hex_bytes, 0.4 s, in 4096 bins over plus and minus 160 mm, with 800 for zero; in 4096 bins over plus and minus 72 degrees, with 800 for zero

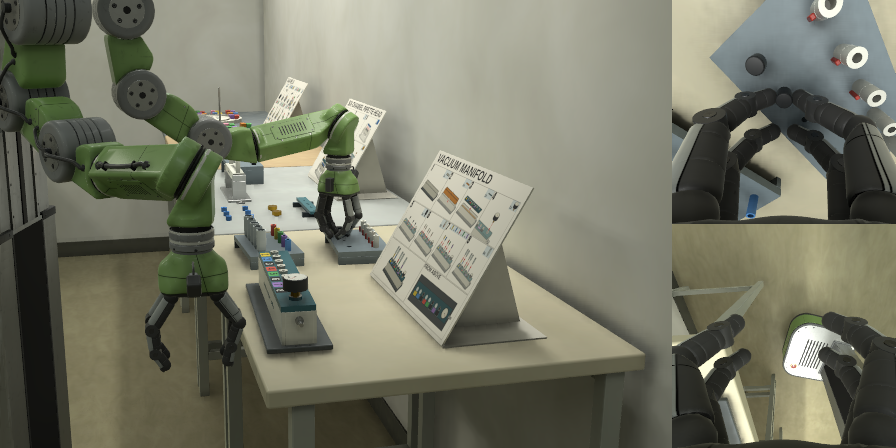R -191 449 1103, 0 100 0, -98 0 -20, 68, tips 18 -42 146, 18 42 146, -18 42 146, -18 -42 147. L 6 488 1951, 0 100 0, 87 0 -49, 12, tips 18 14 147, 18 -14 147, -18 -11 146, -18 11 146. Base. Camera 1384, 0 23 97, 100 0 0

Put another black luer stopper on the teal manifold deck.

8008008008008008007578008008008008008008008008008008008007FE7FE7A4800800800FFF8007D47EE80082E7ED8008397E88007D27ED800800800
